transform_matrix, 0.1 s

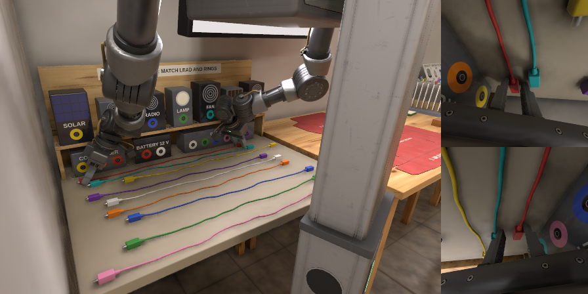R 404 -401 16, -1 -53 -85, 100 -2 0, 34. L 605 159 15, 33 41 -85, -78 62 0, 23. Base. Camera -186 495 437, 57 -73 -38, -79 -62 2
right matrix: 0.014 1.000 -0.009 0.404 0.847 -0.017 -0.531 -0.401 -0.531 0.000 -0.847 0.016; gripper: 0.034
left matrix: -0.527 -0.784 0.327 0.605 -0.666 0.620 0.414 0.159 -0.528 0.000 -0.849 0.015; gripper: 0.023
base: 0.000 0.000 0.000

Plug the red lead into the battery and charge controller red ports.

right matrix: 0.011 1.000 -0.010 0.405 0.847 -0.015 -0.531 -0.401 -0.531 -0.002 -0.847 0.015; gripper: 0.002
left matrix: -0.530 -0.782 0.328 0.606 -0.666 0.624 0.409 0.158 -0.525 -0.002 -0.851 0.014; gripper: 0.000
